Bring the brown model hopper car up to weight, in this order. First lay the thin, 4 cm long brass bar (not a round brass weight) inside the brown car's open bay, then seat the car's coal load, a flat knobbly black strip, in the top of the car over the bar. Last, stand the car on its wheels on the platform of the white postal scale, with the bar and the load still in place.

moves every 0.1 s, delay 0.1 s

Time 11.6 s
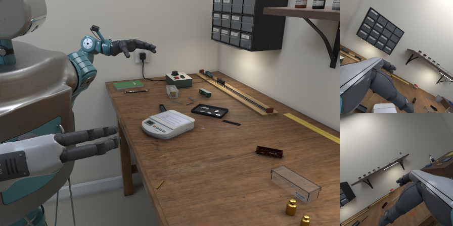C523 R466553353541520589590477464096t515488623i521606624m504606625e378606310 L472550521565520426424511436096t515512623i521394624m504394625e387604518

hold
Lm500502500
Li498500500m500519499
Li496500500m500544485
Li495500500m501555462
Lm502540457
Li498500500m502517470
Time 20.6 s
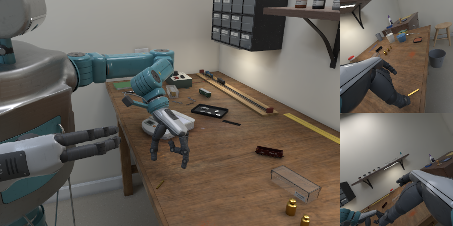C523 R466553353541520589590477464096t515488623i521606624m504606625e377606310 L499602413487595472410500543049t515497624i516410625m506456574e492558511

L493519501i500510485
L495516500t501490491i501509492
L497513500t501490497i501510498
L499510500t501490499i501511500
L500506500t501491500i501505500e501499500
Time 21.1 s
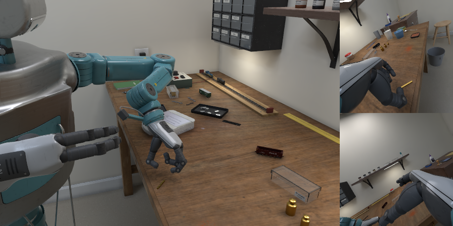C523 R466553353541520589590477464096t515488623i521606624m504606625e377606310 L496611413487595472410500543020t517478607i517429608m506456574e492563510

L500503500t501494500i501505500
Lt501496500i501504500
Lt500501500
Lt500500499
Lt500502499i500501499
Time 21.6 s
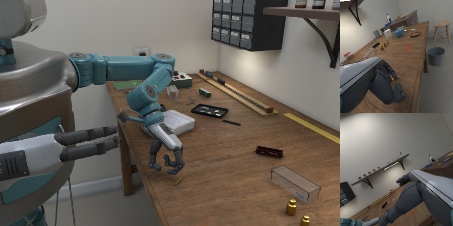C523 R466553353541520589590477464096t515488623i521606624m504606625e378606310 L496612413487595472410501543010t518471607i518437608m506457574e492563510

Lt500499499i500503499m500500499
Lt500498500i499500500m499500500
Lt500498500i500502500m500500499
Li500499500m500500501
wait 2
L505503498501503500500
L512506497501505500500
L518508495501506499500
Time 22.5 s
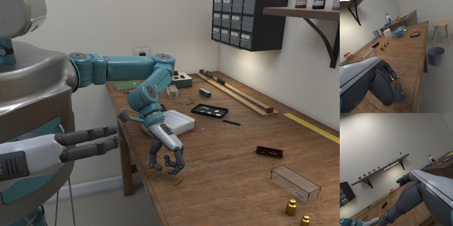C523 R466553353541520589590477464096t515488623i521606624m504606625e378606310 L496613413487595473411500545007t518469606i518437608m506457575e492563510

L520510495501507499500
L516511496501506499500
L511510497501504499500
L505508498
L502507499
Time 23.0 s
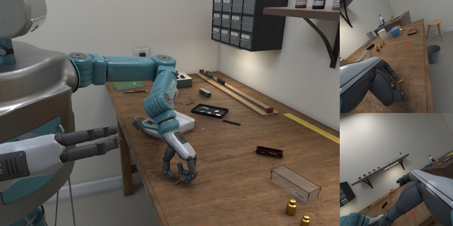C523 R466553353541520589590477464096t515488623i521606624m504606625e378606310 L505618411485596477416500554007t518469606i518437608m506457575e492564509

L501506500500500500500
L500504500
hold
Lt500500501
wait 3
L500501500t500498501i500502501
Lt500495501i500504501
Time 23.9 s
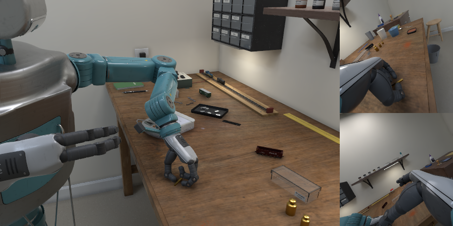C523 R466553353541520589590477464096t515488623i521606624m504606625e378606310 L505620411485596477416500555007t518469606i518437607m506457575e492565509

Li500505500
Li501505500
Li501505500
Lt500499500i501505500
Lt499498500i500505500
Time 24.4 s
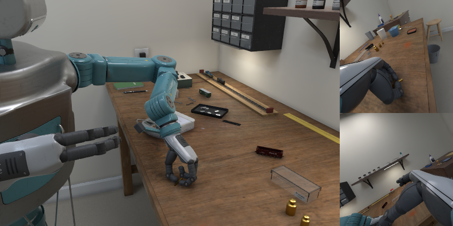C523 R466553353541520589590477464096t515488623i521606624m504606625e378606310 L505620411485596477416500555000t518464607i519444608m506457575e492565509

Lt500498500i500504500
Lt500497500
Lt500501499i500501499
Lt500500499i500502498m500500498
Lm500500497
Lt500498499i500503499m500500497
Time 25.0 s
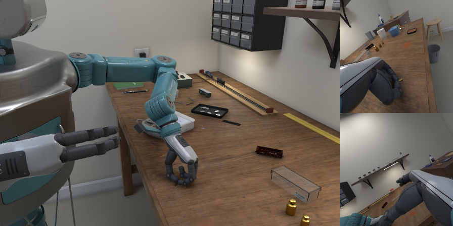C523 R466553353541520589590477464096t515488623i521606624m504606625e378606310 L505620411485596477416500555000t518463606i519448608m506457574e492565509

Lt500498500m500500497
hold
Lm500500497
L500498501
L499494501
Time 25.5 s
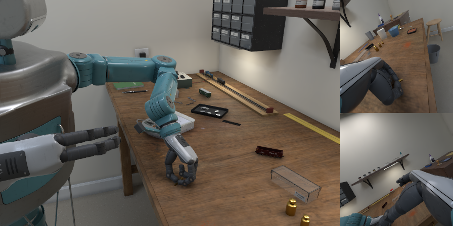C523 R466553353541520589590477464096t515488623i521606624m504606625e378606310 L505620411485596477416500555000t518463606i519448608m506456570e492565509

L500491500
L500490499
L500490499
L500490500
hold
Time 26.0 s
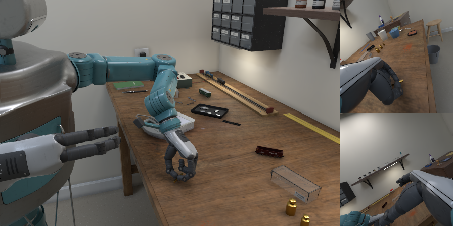C523 R466553353541520589590477464096t515488623i521606624m504606625e378606310 L505616411485596477416500554000t518463607i519448608m506456568e492563509

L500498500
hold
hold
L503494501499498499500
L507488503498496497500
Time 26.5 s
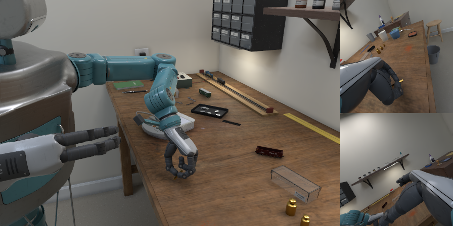C523 R466553353541520589590477464096t515488623i521606624m504606625e378606310 L505614411485596477416500554000t518463607i519449608m506457568e492562509

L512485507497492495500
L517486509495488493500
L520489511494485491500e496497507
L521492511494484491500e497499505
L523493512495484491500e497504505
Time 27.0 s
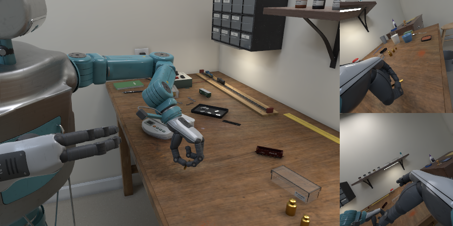C523 R466553353541520589590477464096t515488623i521606624m504606625e378606310 L513608415500595469409513539000t518463607i519449608m506457568e490561513

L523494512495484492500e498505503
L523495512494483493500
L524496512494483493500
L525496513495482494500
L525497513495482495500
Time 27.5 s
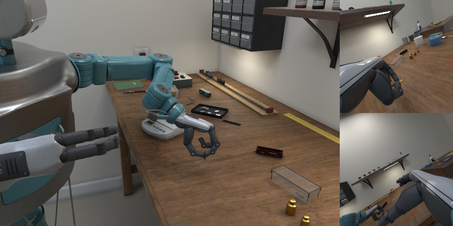C523 R466553353541520589590477464096t515488623i521606624m504606625e378606310 L526604421524590463404529508000t518463607i519449608m506457568e489563514

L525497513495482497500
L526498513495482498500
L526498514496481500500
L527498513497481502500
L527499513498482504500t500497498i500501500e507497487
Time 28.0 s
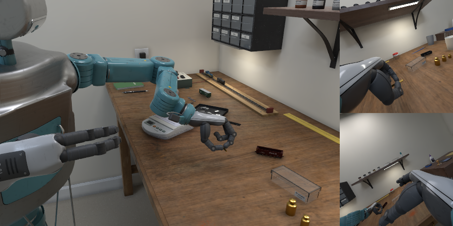C523 R466553353541520589590477464096t515488623i521606624m504606625e378606310 L539603428539585465409533476000t518463607i519449608m506457568e491566511

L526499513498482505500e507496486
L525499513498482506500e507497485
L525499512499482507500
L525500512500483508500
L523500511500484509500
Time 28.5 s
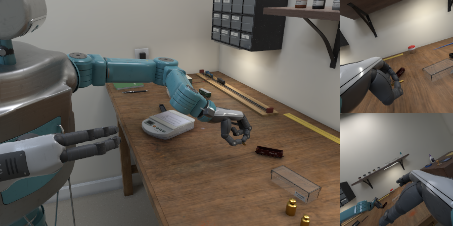C523 R466553353541520589590477464096t515488623i521606624m504606625e378606310 L555602437541588477421522442000t517463606i519448608m506457568e495565503

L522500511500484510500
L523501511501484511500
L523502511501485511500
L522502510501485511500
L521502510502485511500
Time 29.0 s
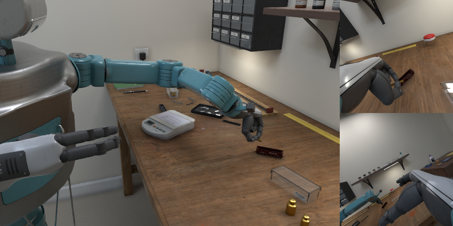C523 R466553353541520589590477464096t515488623i521606624m504606625e378606310 L567603443528595487439508421000t517463606i519448609m506457568e499563492

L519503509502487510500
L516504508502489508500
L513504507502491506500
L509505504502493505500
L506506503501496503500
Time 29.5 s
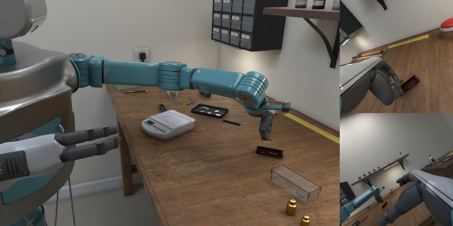C523 R466553353541520589590477464096t515488623i521606624m504606625e378606310 L575605448512599495457500410000t517463606i519448609m506457568e501561474

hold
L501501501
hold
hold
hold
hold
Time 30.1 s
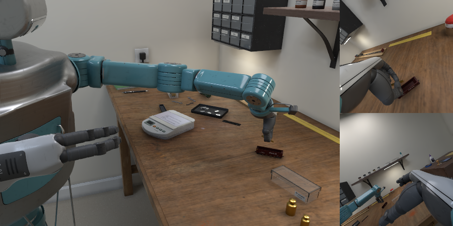C523 R466553353541520589590477464096t515488623i521606624m504606625e378606310 L577607449510599496460500408000t517463606i519448609m506457568e501561469

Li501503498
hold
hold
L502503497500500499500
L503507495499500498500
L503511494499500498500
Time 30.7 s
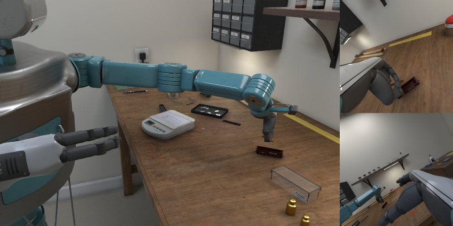C523 R466553353541520589590477464096t515488623i521606624m504606625e378606310 L577607449510599496460500408000t518463606i520448608m506457568e501561468

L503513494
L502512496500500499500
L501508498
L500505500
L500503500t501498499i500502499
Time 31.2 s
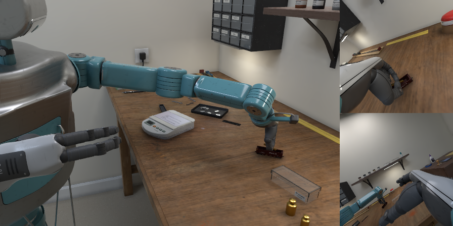C523 R466553353541520589590477464096t515488623i521606624m504606625e378606310 L578613446513599495461500408000t518463606i520448608m506457568e501564466

Lt500499500i500501500
Lt500501500i500499500
Lt500502500
Lt500503500i500497500
Lt500507500i499491500m500500503
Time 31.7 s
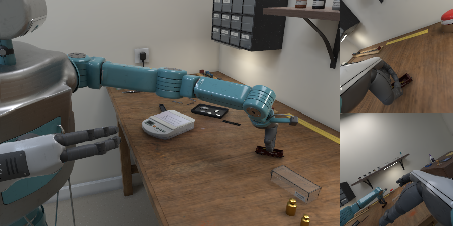C523 R466553353541520589590477464096t515488623i521606624m504606625e378606310 L578614446513599495460500408000t518464606i520448608m506457568e500564465

Lt500505500i499491500m500500504
Lt500501500m500500504
Lm500500503
Lt500499500
Li499500499
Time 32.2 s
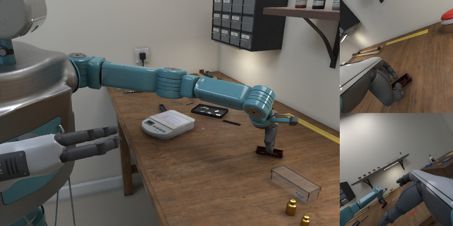C523 R466553353541520589590477464096t515488623i521606624m504606625e378606310 L578614446513599495460500408005t518468606i519438608m506457573e500564465

Lm500500501
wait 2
L500497500
L500493500500501499500t500503500i500497500
L499489504499501496500t499507500i499494500
L498487509498501493500e503497531
L496489516498501489500t500504500e500497545
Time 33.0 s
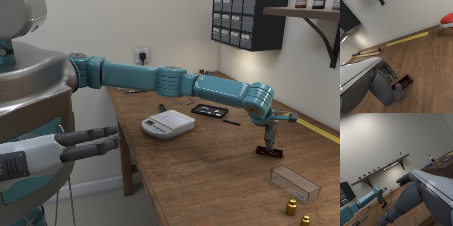C523 R466553353541520589590477464096t515488623i521606624m504606625e378606310 L578611447515599494460501409010t517471606i518435608m506457574e501563469

L494491521497502485500e497502553
L492495524497502483500
L492496526497503482500
L492497528498503482500
L491498532499503482500
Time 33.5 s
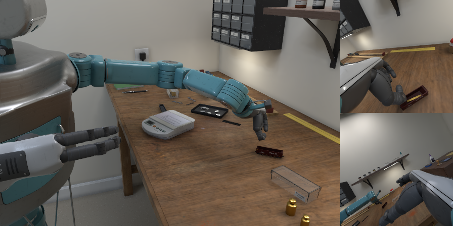C523 R466553353540520589590477464096t515488623i521606624m504606625e378606310 L576606458542590489458509410015t517474606i517432608m506457574e498565495

L488500539501504483500
L487501546503504486500
L486502550503504494500
L486503551503505502500
L487504549503505510500
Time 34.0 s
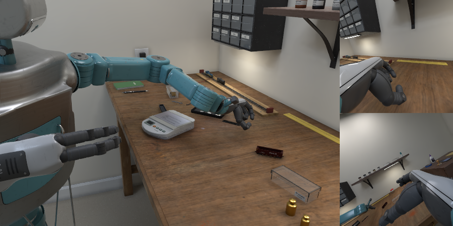C523 R466553353540520589590477464096t515488623i521606624m504606625e378606310 L570605480563577488456523413015t517474606i517432608m506457574e485565521

L488505545501504515500
L490506538499504517500
L492506531498503517500
L494506524498502515500
L495506519498502512500
